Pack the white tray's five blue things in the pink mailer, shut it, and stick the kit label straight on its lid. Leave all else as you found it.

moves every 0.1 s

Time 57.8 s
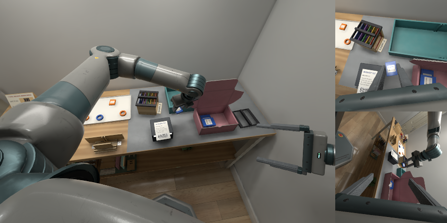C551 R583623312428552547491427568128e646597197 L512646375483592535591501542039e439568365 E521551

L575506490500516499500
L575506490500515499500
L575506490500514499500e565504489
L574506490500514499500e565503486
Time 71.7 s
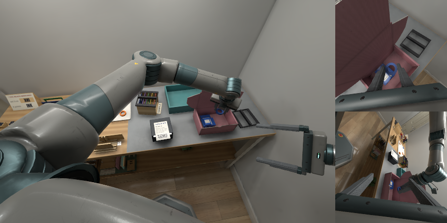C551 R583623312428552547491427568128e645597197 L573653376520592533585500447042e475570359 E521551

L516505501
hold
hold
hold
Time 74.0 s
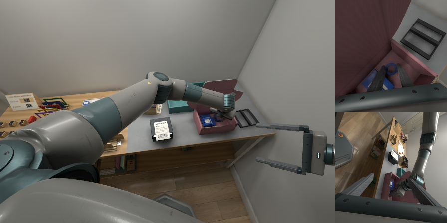C551 R583623312428552547491427568128e645597197 L578679380521592533584500446043e484585350 E521551

hold
hold
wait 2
L497482497
L494465494
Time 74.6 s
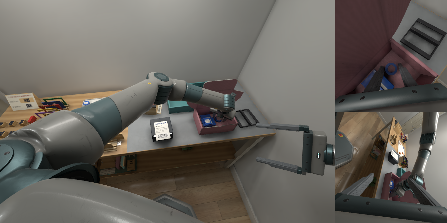C551 R583623312428552547491427568128e645597197 L578679380521592533584500446053e485585350 E521551

L487446491
L479439488500499500500
L463440489500495500500
L449448489500491500500
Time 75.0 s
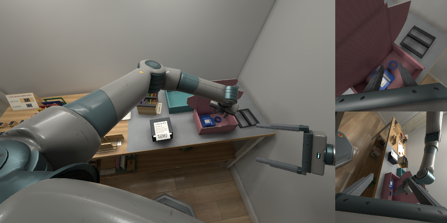C551 R583623312428552547491427568128e645597197 L573662377521592534585500447053e477575357 E521551

L435461491500487500500e450475521
L427474493500485501500e446483517
L421483495500483501500e444488514
L419489497500482501500e441492511
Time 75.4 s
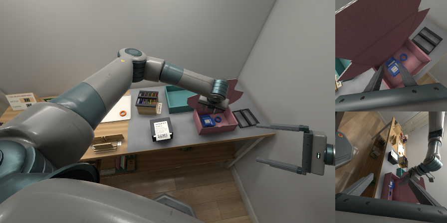C551 R583623312428552547491427568128e645597197 L553652375516592537592500460053e460569363 E521551

L418491499500480501500e442494508
L418493500500480501500e442496505
L417494502500479501500e442497502
L417495504500478501500e442499499
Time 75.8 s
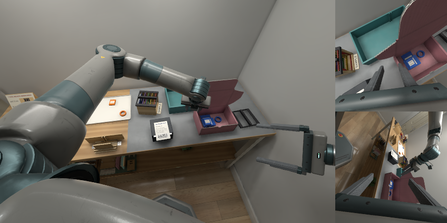C551 R583623312428552547491427568128e645597197 L528649375508592539598500480053e442567365 E521551

L417495507500477501500e440497497
L417496509500476501500e441498494
L418497511500476501500e442496492
L418498513501476501500e443497489
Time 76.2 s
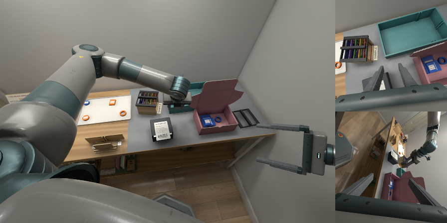C551 R583623312428552547491427568128e646597197 L503648378498592540600501504053e423566364 E521551

L419499515501476501500e445496487
L420499517501475501500
L420500518500475501500
L421500520500475501500
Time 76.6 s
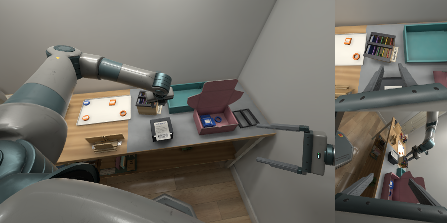C551 R583623312428552547491427568128e646597197 L478648384487591539595501530053e405565360 E521551

L421501520501475501500e452495480
L421501520501475501500e454494479
L421501520501475501500e458493479
L422502520501475501500e460495478
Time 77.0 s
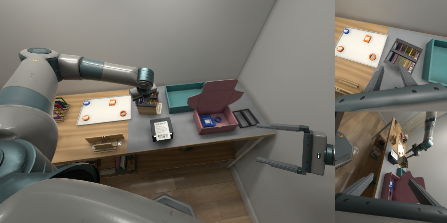C551 R584623312428552547491427568128e646597197 L454648391476591534584502555053e390564353 E521551

L422502520501475501500e463495478
L422503519501475501500e466496478
L422504519501475500500e469495479
L423504519501476500500
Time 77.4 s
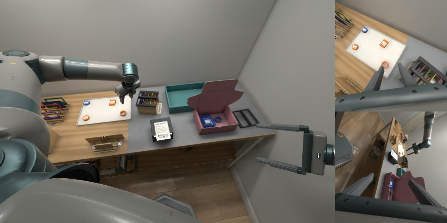C551 R584624312429552547491427568128e646597197 L430650397467591527566502575053e378562346 E521551

L423505519501477500500
L423505518501477501500
L423506518501478501500
L424507518501478501500
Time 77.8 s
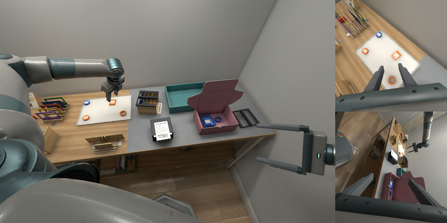C551 R584623312429552547491427568128e646597197 L407651404462590518545501589053e371561340 E521551

L424508518501479501500
L424508518501480501500e493500493
L424509518501481501500e498501498
L424509517501482501500
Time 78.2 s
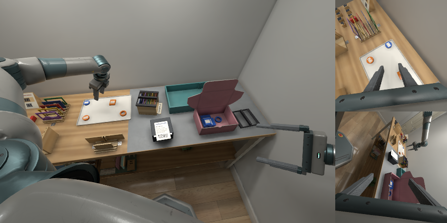C551 R584623312429552547491427568128e646597197 L383655410458590509524501597053e368562337 E521551

L426508517501483501500
L429510516501485501500
L441516513501487501500
L456523509501489500500
